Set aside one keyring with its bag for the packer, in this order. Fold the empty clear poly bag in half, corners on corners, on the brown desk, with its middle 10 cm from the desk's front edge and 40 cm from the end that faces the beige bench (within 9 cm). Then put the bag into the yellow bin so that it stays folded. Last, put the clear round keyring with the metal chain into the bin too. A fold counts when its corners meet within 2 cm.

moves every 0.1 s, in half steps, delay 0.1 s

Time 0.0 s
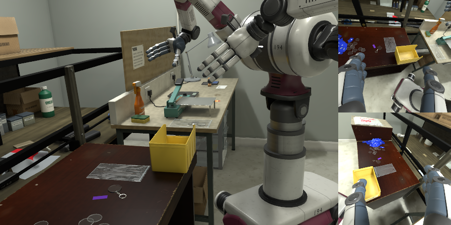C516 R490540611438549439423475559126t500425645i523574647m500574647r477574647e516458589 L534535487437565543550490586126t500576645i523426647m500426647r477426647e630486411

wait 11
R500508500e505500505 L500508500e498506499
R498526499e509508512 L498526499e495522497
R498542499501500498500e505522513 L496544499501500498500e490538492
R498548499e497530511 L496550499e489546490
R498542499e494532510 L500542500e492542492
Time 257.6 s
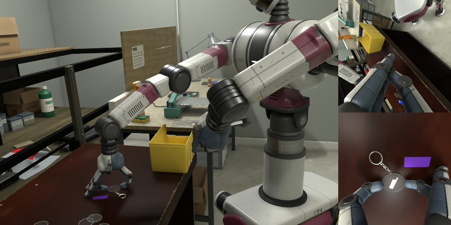C516 R441643503499600500401499483042t500467630i523594636m500527630r477594636e502552544 L519585449484574565517567428000t500475636i523491656m500466656r477491656e597503412

hold
hold
hold
R509502504
R509494504 Lm500514499
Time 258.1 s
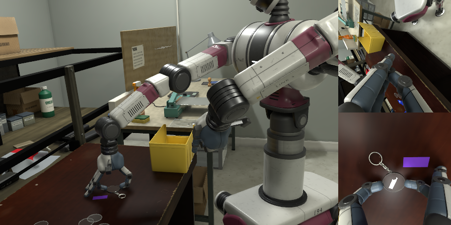C516 R441643503498600500401498483042t500468629i523593637m500528630r477592638e502552544 L519585449485574565517567428000t500475636i523491656m500467656r477491656e597503412

R509486504 Lt500494494
R507478502
R502466501
R500460500
R500460500
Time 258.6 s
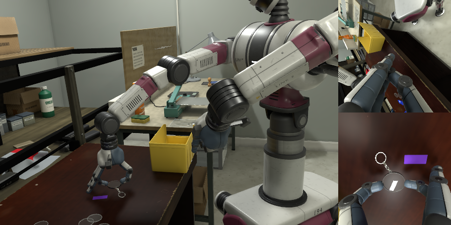C516 R442637504500600500401500483042t500468629i523588641m500528630r477588641e501543542 L519585449485574565517567428000t500475636i523491656m500467656r477491656e597503412

R502466500
R502480500 Lt500494495
hold
R500500500
Lt500493495m500514498
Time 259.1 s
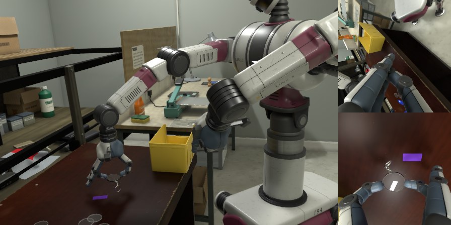C516 R442631504500600500401500483042t500468629i523588641m500528630r477588641e501536541 L519585449485574565517567428000t500475636i523491656m500467656r477491656e597503412

Lt500494496
Lt500493495
hold
Lt500494495m500514499
hold
Lt500494494
Lm500515500
hold
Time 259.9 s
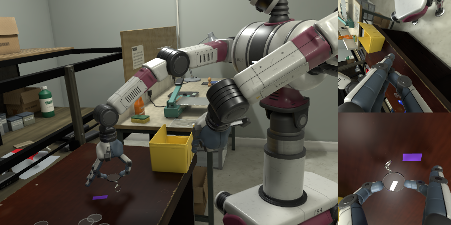C516 R442631504500600500401500483042t500468629i523588641m500528630r477588641e501536541 L519585449485574565517567428000t500474636i523491656m500466656r477491656e597503412

Lm500515499
hold
Lt500494495
hold
Lt500493494
Lt500493495m500514498
hold
Lt500494495
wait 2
R505480503500498502500 Lt500494495m500515499
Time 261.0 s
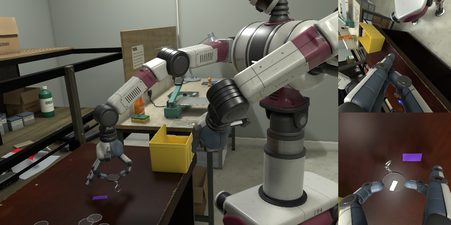C516 R442631504500600500401500483042t500468629i523588641m500528630r477588641e501536542 L519585449485574565517567428000t500474636i523491656m500467656r477491656e597503412

R510458508499496504500 Lt500494494
R517430510498494507500 Lm500515500
R523414517498490507500
R528406520498486507500 Lm500515499
R536408526498484507500 Lm500518497
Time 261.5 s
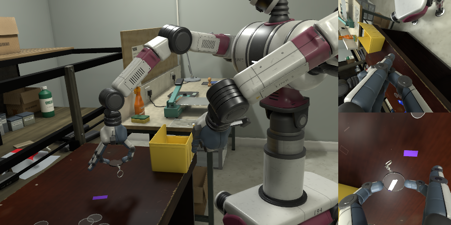C516 R446616506495600498403495477042t500468629i523588641m500527630r477588641e504515540 L519585449485574565517567428000t500475636i523491656m500466656r477491656e597503412

R544420534495478505500 Lt500494495m500515498
R550434543491472504500
R553452546490468502500
R553464546490468501500
R553472544490468501500 Lt500494494m500514499
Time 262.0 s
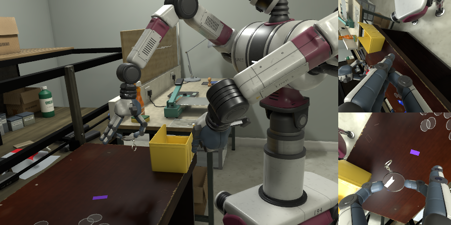C516 R458598516491599489411487456042t500468629i523588641m500527630r477588641e512486550 L519585449485574565517567428000t500475636i523491656m500467656r477491656e597503412

R553474546490468501500
R554476550489466499500
R555478552489466499500
R556486558491468498500
R559492561491468496500
